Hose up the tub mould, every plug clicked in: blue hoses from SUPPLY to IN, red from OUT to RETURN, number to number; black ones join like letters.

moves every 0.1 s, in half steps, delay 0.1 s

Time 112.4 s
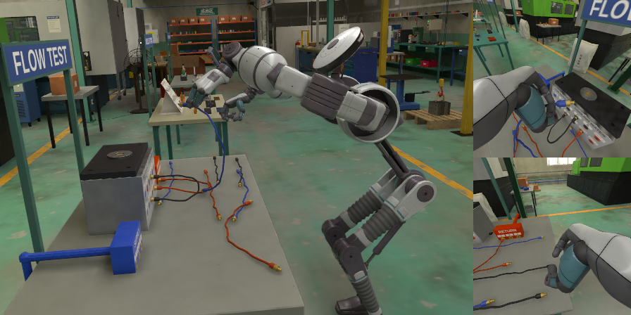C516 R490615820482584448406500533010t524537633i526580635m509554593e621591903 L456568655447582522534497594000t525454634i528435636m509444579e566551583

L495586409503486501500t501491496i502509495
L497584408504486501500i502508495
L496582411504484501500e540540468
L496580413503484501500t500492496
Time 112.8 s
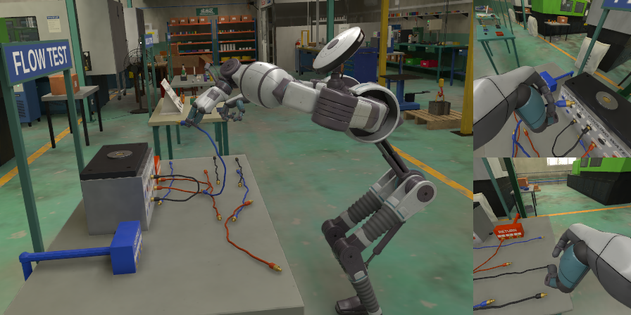C516 R490615820482584448406499533010t524537633i526580635m509554593e621591903 L455584637445581519525494597000t525454634i528435636m509444579e572560576

L495580415503486501500
L496582413503486501500
L494582411503484501500
L496582413503484501500
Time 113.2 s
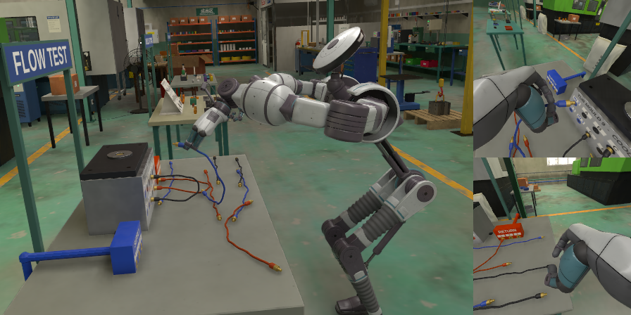C516 R490615820481584448406499533010t524537633i526580635m509554593e621591903 L454602617442580514513493599000t525454634i529435636m509444579e581571570

L495582415503484501500e528530484
L495582415503484501500t500490495i501510494e528528484
L494580411503484501500t500488494i501511493e525524487
L494580413503486503500t501487493i502513492e520526491
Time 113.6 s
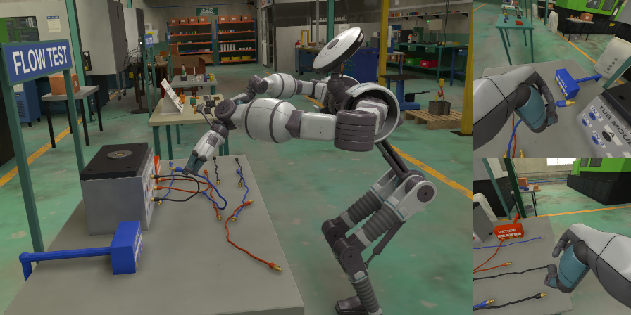C516 R490615820481584448406499533010t524537633i526580635m509554593e621591903 L453619600440580509503490600000t525454634i528435636m509444579e586577567

L492582412501486504500t501485492i503514491e516526492
L489582415501486502500t501484491i503515490e511526494
L484582421503486501500i503516489e499524498
Re500502500 L480582427503486501500t501483491e491522503
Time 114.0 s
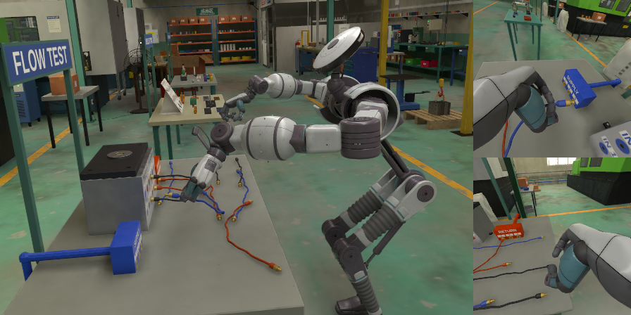C516 R490615820481584448406499533010t524537633i526580635m509554593e621591903 L450635582439579505494489599000t525454634i528435636m509444579e589582565

L474582441501488502500e481524506
L468580456501492502500e470518512
L465588476
L460576488499498503500
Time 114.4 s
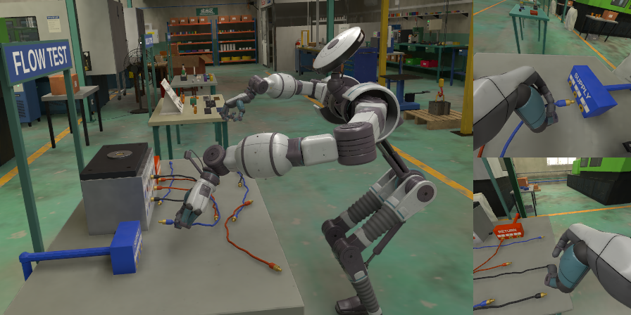C516 R490615820481584448406499533010t524537633i526580635m509554593e621590903 L445652572438578502488487598000t525454634i528435636m509444579e583586567

L463566497
L468548498
L477526499
L487514500
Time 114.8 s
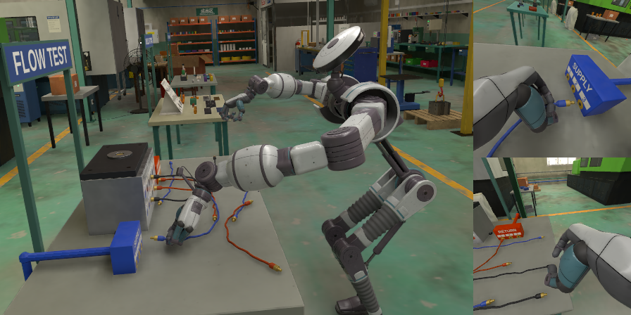C516 R490615820482584449406500533010t524537633i526580635m509554593e621591903 L438663571438578502487488598000t525454634i528435636m509444579e576590571

Lt501487493i503513492
Lt501491495i502509494m500500499
Lt501492496i502508495
hold
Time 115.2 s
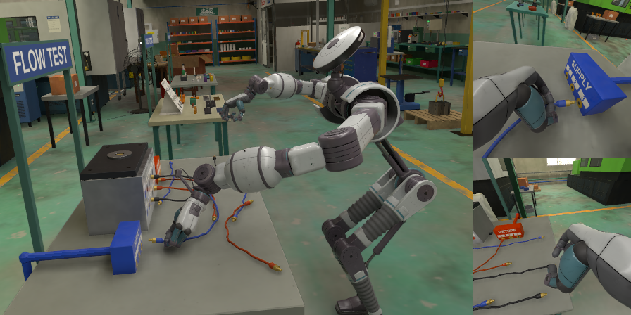C516 R490615820481584448406499533010t524537633i526580635m509554593e621591903 L438663572438578501488488599000t525454634i528435636m509444578e576590571

Lt500492496
Lm500500501
hold
hold
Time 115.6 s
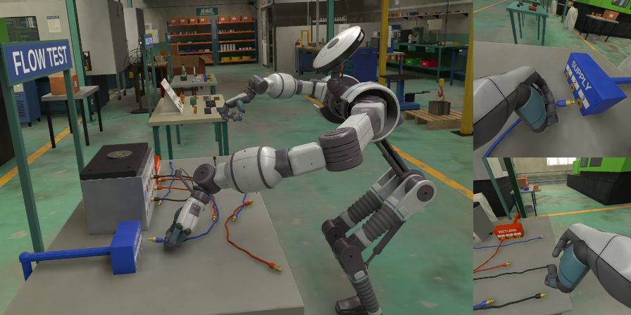C516 R490615820481584448406500533010t524537633i526580635m509554593e621591903 L438663572438578501488488599000t525454634i529435636m509444578e576590571

L497502499501498496500
L496502499501496491500
L494502500503494484500
L492504503504492480500
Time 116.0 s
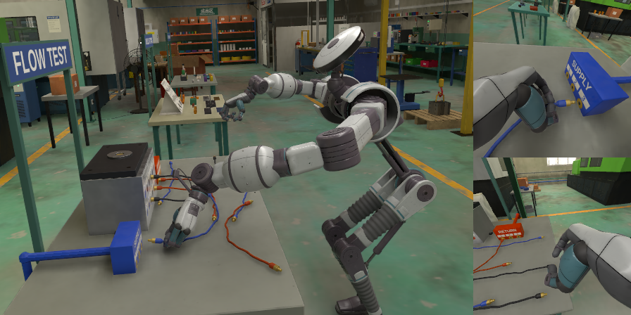C516 R490615820481584448406499533010t524537633i526580635m509554593e621591903 L437664571442581501484488598000t525454634i529435636m509444579e573590573

L490504501503490476500t500491495i501509494
L492506501503490476500t500492496i501509495
L492504503502492480500t500491495e458490525
L496502501502494487500t501489495i502511494
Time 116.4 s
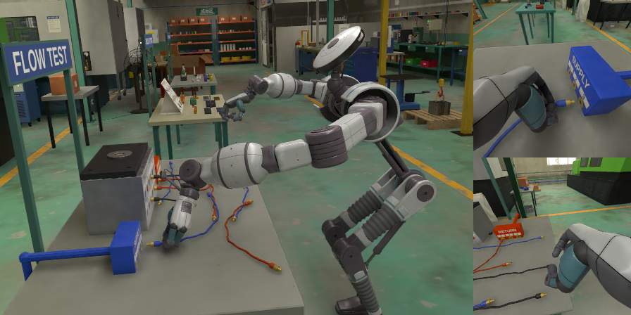C516 R490615820481584449406499533010t524537633i526580635m509554593e621591903 L436665572455589499476489597000t525454634i528435636m509444579e564589578

Lt500492496i501508495
hold
L500500500
hold
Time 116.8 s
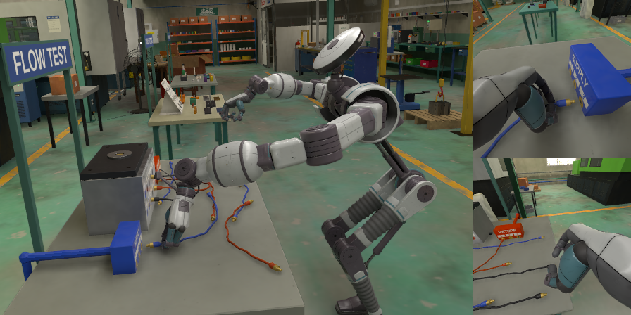C516 R490615820481584448406499533010t524537633i526580635m509554593e621591903 L436665572457590499475489596000t525454634i528435636m509444579e563588579

hold
hold
hold
L495500497500504500500
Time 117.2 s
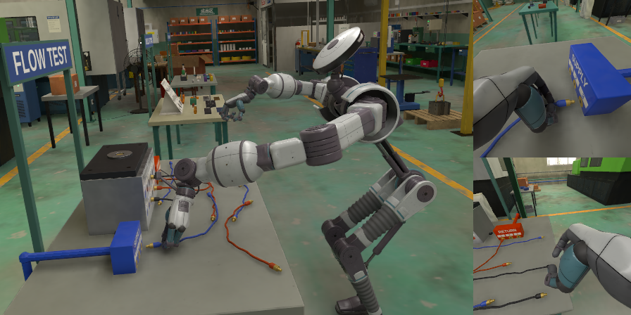C516 R490615820481584448406500533010t524537633i526580635m509554593e621591903 L436665572457590499475489596000t525454634i528435636m509444579e563588579

L489502497500506500500
L482502497500508500500
L480500498500508500500
L482500497
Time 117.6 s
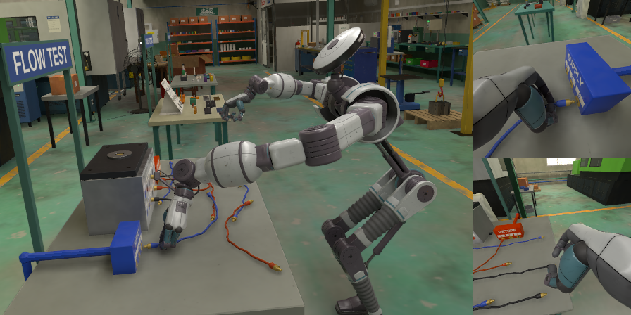C516 R490615820481584448406500533010t524537633i526580635m509554593e621591903 L433665571458591501479489597000t525454634i528435636m509444579e561588579

L487500498
L489500499
hold
L494500502t501490495i502510494
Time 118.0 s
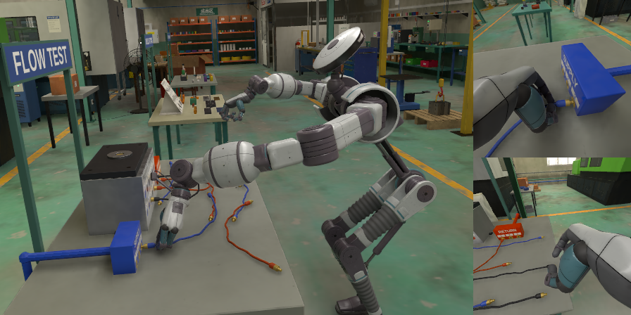C516 R490615820481584448406499533010t524537633i526580635m509554593e621591903 L431665571458591501480489597000t525454634i528435636m509444579e560589581

Lt501489494i502511493
Lt501487493i502513492
Lt501485492i502514491
Lt501484491i501516490
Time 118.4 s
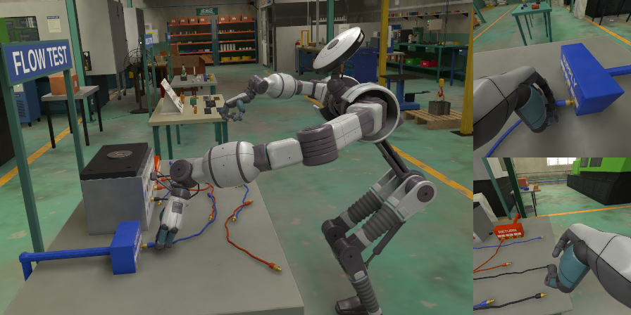C516 R490615820481584448406499533010t524537633i526580635m509554593e621591903 L431665571457590501480489597000t526454634i530435636m509444579e560589581

Lt501483491i501516489
hold
hold
L497504499
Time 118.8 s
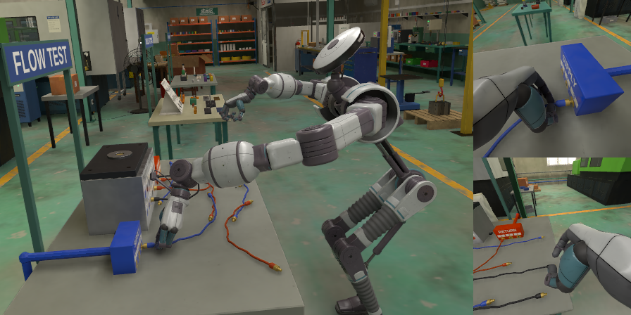C516 R490615820481584448406499533010t524537633i526580635m509554593e621591903 L431665571457590501480489597000t525454634i528435636m509444579e560589581

L496508499
L491510499
L487508498
L482504497
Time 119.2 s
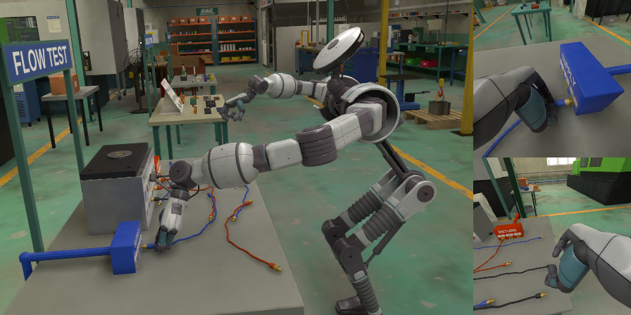C516 R490615820481584448406499533010t524537633i526580635m509554593e621591903 L430667571457590501480489597000t525454634i528435636m509444579e559589581

L480502498
L478502499
L479502501
hold
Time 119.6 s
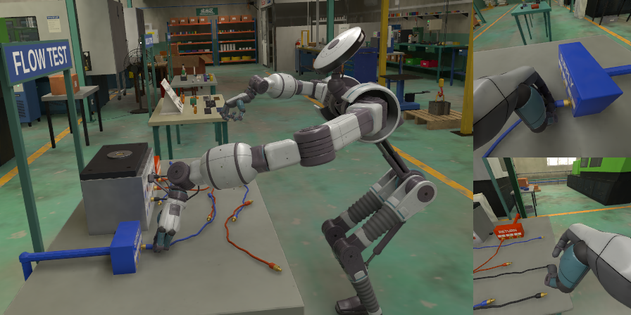C516 R490615820481584448406499533010t524537633i526580635m509554593e621591903 L429667570457590501480489597000t525454634i528435636m509444579e558590582

L485504501500500500500
hold
hold
hold
L483504499
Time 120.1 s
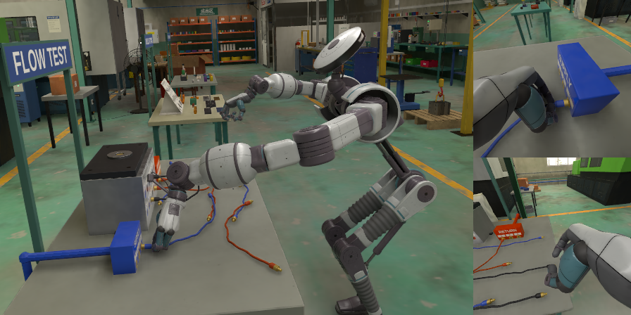C516 R491615820481584448406499533010t524537633i526580635m509554593e621591903 L428666570457590501480489597000t525454633i528435635m509444579e557590583

hold
L481504500
L478504499
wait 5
L485504501
L494504500
L501504502
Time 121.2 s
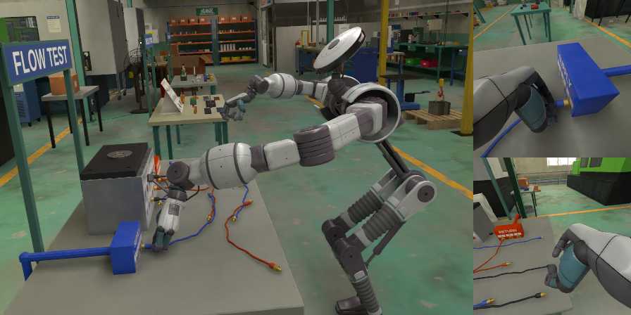C516 R490615820481584448406499533010t524537633i526580635m509554593e621591903 L428666571457590501480489597000t525454633i528435635m509444579e557590582

L504502501
hold
L498502501
hold
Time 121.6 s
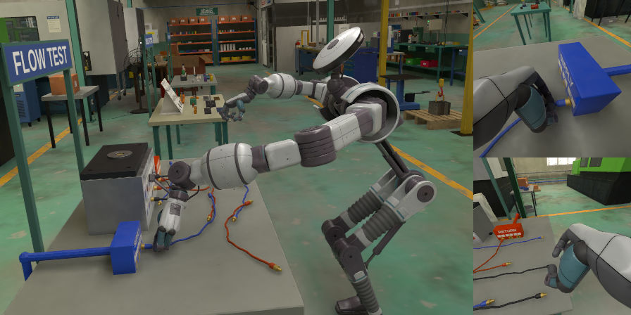C516 R490615820481584448406499533010t524537633i526580635m509554593e621591903 L429667571457590501480489597000t525454633i528435636m509444579e558590582

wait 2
Lt502486492i503513491m500501501
Lt501495496i501502496m500501506
Lt500506499i499489499m500500507
Lt499510500i498485500m500502510
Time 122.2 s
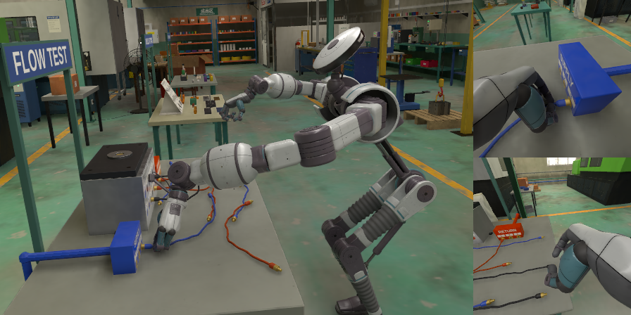C516 R490615820481584448406499533010t524537633i526580635m509554593e621591903 L429667571457590501480489597000t524454633i528434635m509445582e558590582

L502494499t500511501i498485501m500501509
L509484501i499491501
L519466506500504500500t500502501i499496501
L529448511500508500500t500499500i500501500
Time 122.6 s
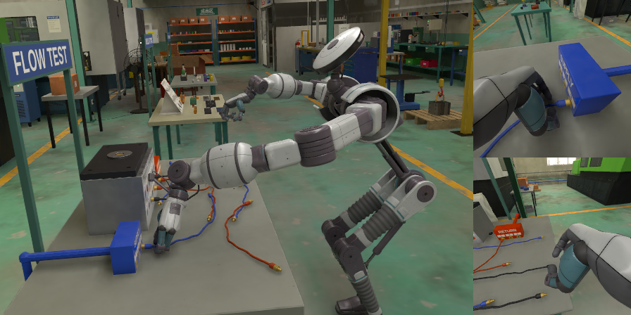C516 R490615820482584448406500533010t524537633i526580635m509554593e621591903 L430665571457590501480489597013t524465633i526418635m509446592e560588580

L542432520499516503500t500499500e556464465
L551422532499522503500e568466458
L558416540499528503500e578466457
L560418547498532501500
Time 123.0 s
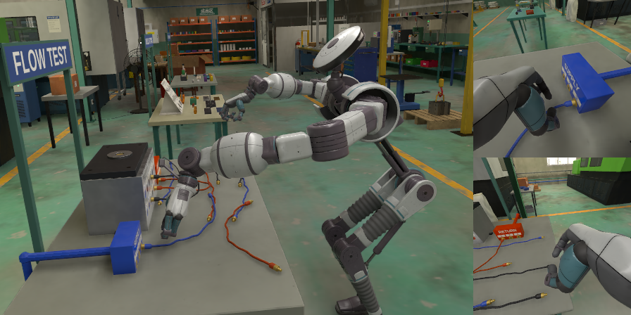C516 R490615820482584448406500533010t524537633i526580635m509554593e621592903 L438651576456590505492490599012t524464633i526419635m509446593e573582572

L558412553499534504500
L559428558499534503500
L552442567499534503500
L544456580499534503500
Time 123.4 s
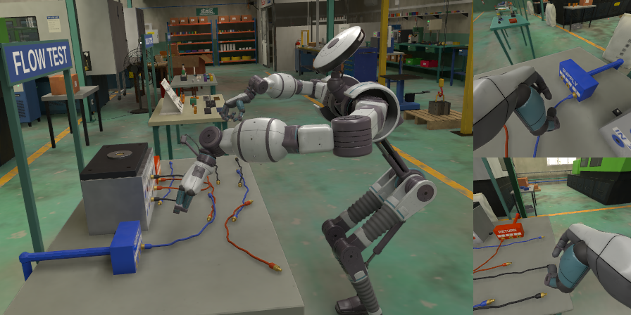C516 R490615820482584448406500533010t524537633i526580635m509554593e621591903 L450635587456589513514493599012t524464633i526419635m509446593e588579566

L538478595501534504500
Re498500501 L535490604501534504500e527498491
L533498611501536504500e517498494
L531500612501536504500e511500496
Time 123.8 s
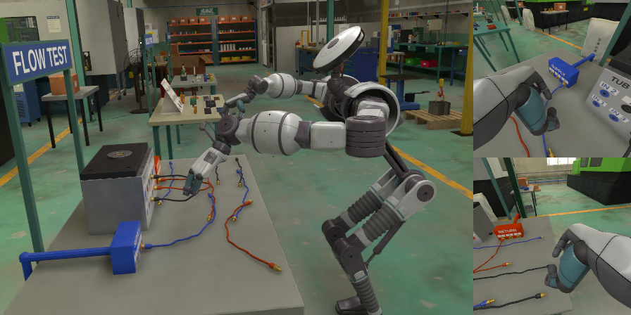C516 R490615820482584448406500533010t524537633i526580635m509554593e621591903 L458630606457588522537494593012t524464633i526419635m509446593e593579564

L531502612501534504500e506502498
L531500612501534504500
L531500612501534504500
L531502612501536504500
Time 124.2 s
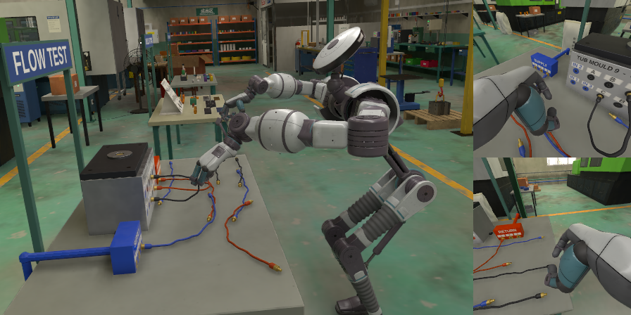C516 R490615820482584448406500533010t524537633i526580635m509554593e621591903 L464630629461587531557496582012t524464633i526419635m509446593e594579564

L531504612501536504500e487498504
L530508608503534503500e485496505
L528518604504534505500e485502505
L530534597503534503500e483512506
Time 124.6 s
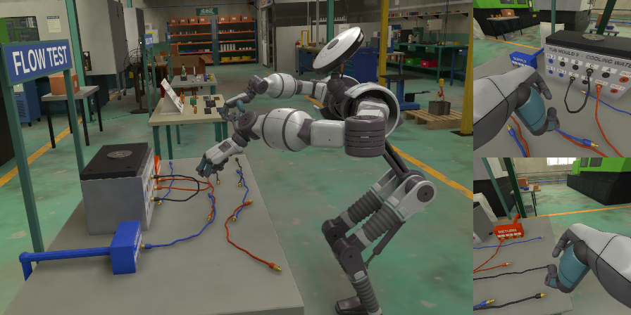C516 R490615820482584448406500533010t524537633i526580635m509554593e621591903 L471631651467586540575498566012t524464633i526419635m509446593e591579565

L530554589503534503500e484516503
L526568578503532503500
L516578562503528503500
L506574549503524503500
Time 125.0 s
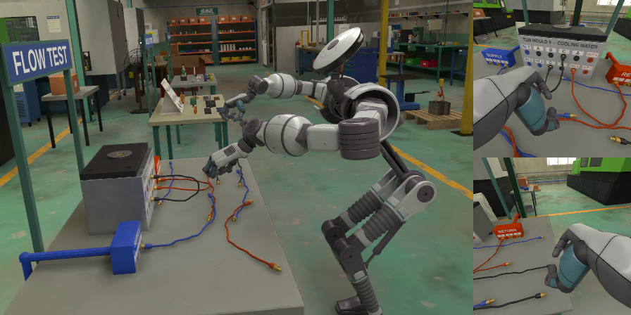C516 R490615820481584448406499533010t524537633i526580635m509554593e621592903 L477642669475584547588499548012t524464633i526419635m509446593e587583566

L497568528503516501500
L490554514503508501500
L487534504
L490520501
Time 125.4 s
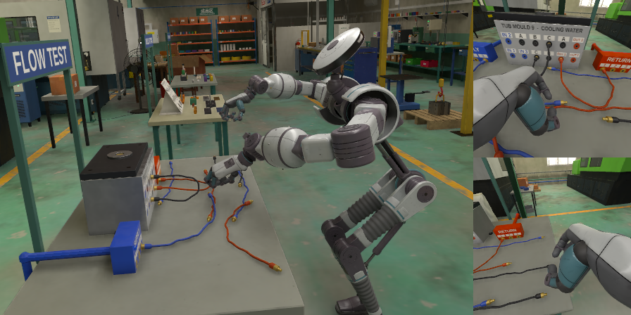C516 R490615820481584448406499533010t524537633i526580635m509554593e621592903 L476654674479584551592500539012t524464633i526419635m509446593e583588567

hold
hold
hold
hold
hold
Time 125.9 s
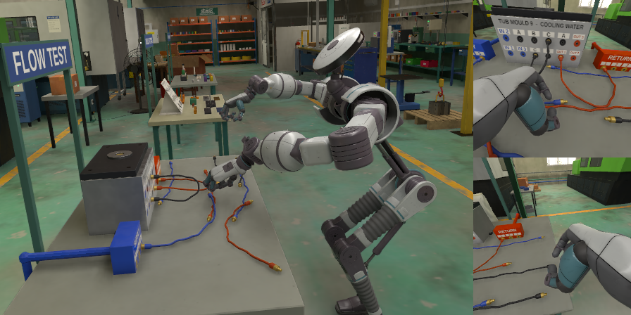C516 R490615820481584448406500533010t524537633i526580635m509554593e621592903 L476655674479583551592500539012t524464633i526419635m509446593e583589568

L493508498500506500500
L485516494500510500500e498494501
L478528490500516500500
L473532490501518502500
L477538493502514499500
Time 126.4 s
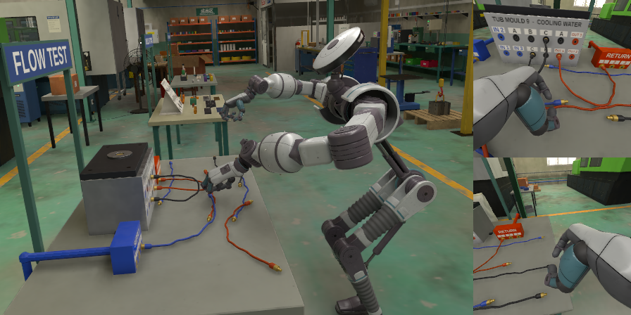C516 R490615820481584448406500533010t524537633i526580635m509554593e621591903 L473659673483584552595500531012t524464633i526419635m509446593e582588568

L480530496502508499500
L485520499
L491512499
L496506501
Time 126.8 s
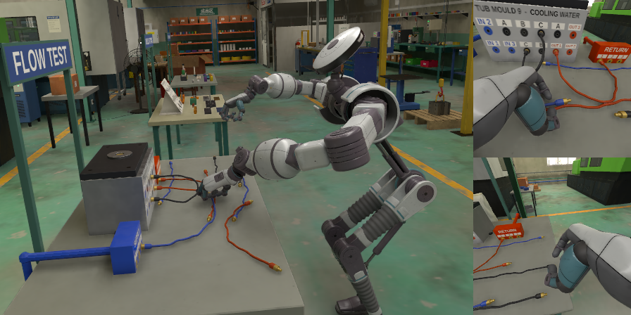C516 R490615820482584448406500533010t524537633i526580635m509554593e621591903 L469665673486583554597499526012t524464633i526419635m509446593e580590569

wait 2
Li500501500
hold
Lt500498500i500503500
Lt500496500i500505500
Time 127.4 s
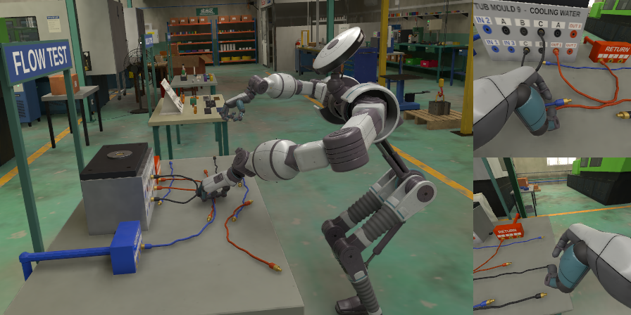C516 R490615820481584448406500533010t524537633i526580635m509554593e621591903 L469665673486583554596500526011t524464633i526420635m509446593e579590569

L499502498
Lt500497500i501505500
Lt500497500i501505500
Li501505500
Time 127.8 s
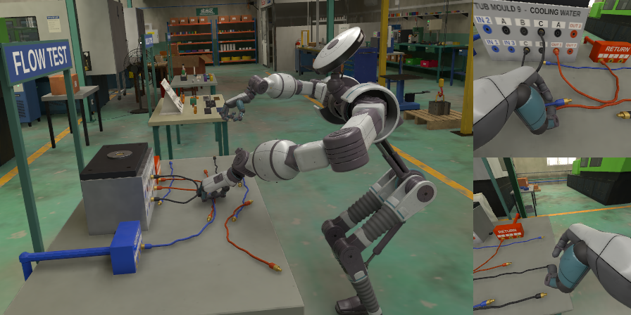C516 R490615820481584448406500533010t524537633i526580635m509554593e621591903 L469665673486583554596500526004t524460633i527426635m509446593e579590569

Lt500497500i500505500
Lt500496500i500505500
Lt500495500i500505500
Lt500495499i501505499
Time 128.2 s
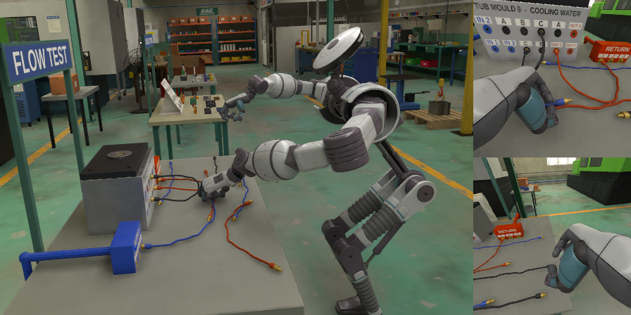C516 R490615820481584448406500533010t524537633i526580635m509554593e621591903 L469665673486583554596500526000t524458634i527431636m509446593e580590569

Lt500499499i500501499
Lt500495497i501505498m500500499
Lt501489494i502509495m500500496
Lt502483492i503514492
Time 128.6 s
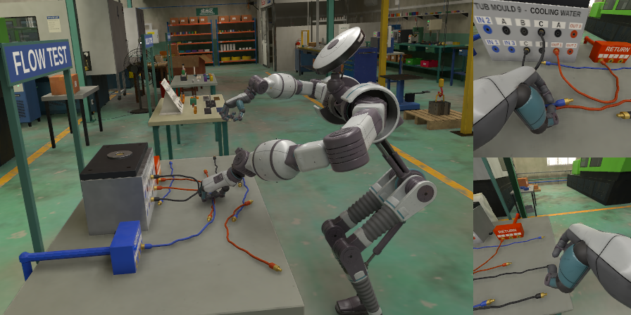C516 R490615820481584448406500533010t524537633i526580635m509554593e621591903 L469665672486583554596500526000t524457634i528433635m509446592e580590569

Lt502483491i503513492m500500496
Lm500500496
Lt502483491m500500496
Lm500500496
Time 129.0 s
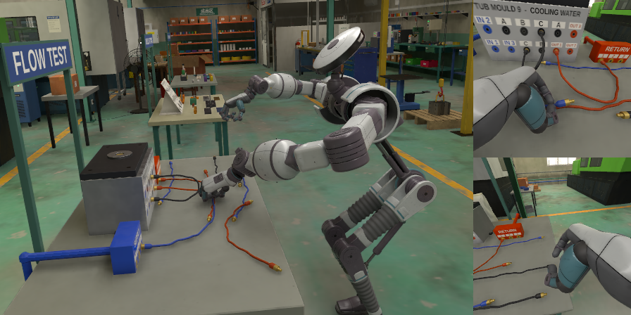C516 R490615820481584448406499533010t524537633i526580635m509554593e621591903 L469665673486583554596499526000t525455634i528435634m509446586e580590569

L501500497m500500496
L501498491i503514492m500500496
L504496482m500500496
L508492472m500499497
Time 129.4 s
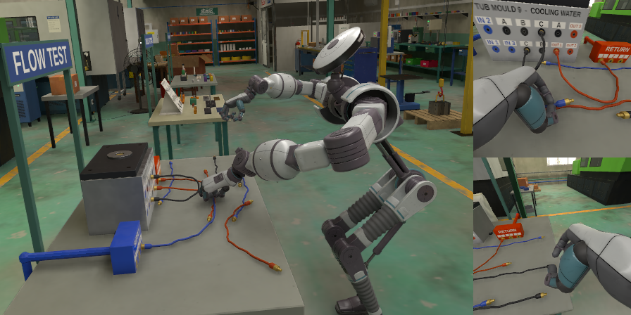C516 R490615820482584448406500533010t524537633i526580635m509554593e621591903 L469665671486583554596499526000t524455634i528436634m509446581e581590568

L511486465t502482490
L513478462m500499499e535484486
L510466467e534478487
L506454475i503514491e527478491
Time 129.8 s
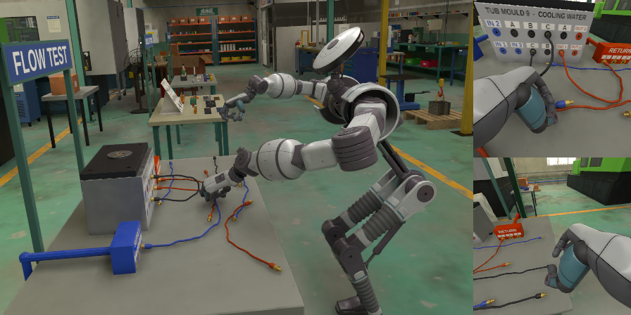C516 R490615820481584448406499533010t524537633i526580635m509554593e621591903 L471662665486583554596500526000t524455634i528436635m509444579e588587566

L504442486e521476493
L502430493
L501430497
L500436500
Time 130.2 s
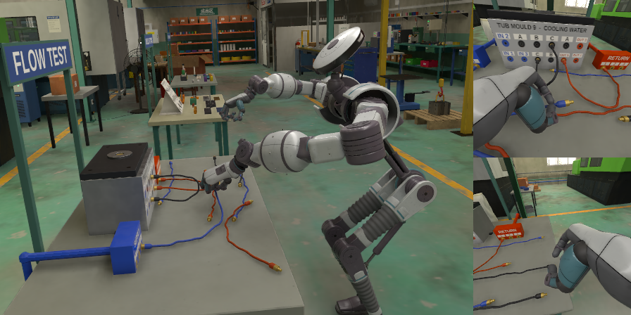C516 R490615820482584448406500533010t524537633i526580635m509554593e621591903 L472649662485583554596500527000t524455634i528436635m509444579e592583564

L501452502
L498466501
L500482500
hold
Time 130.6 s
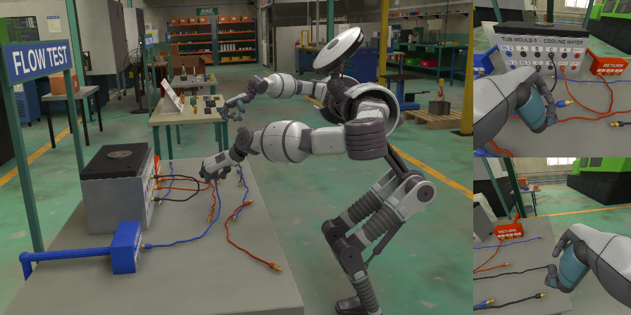C516 R490615820481584448406500533010t524537633i526580635m509554593e621591903 L472641662486583554596500527000t524455634i528436635m509444579e593581564

hold
hold
L497496497500496500500
L494492494500490500500
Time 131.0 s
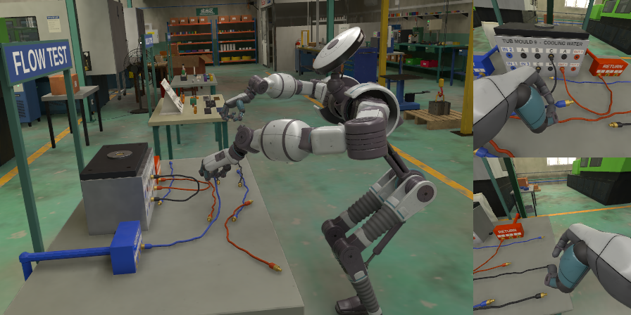C516 R490615820482584448406500533010t524537633i526580635m509554593e621591903 L472640662485583554596500527000t524455634i528436635m509444579e593581564

L489482487501482497500
L488476483503476495500e492484503
L484468478502468493500
L482466477501464491500
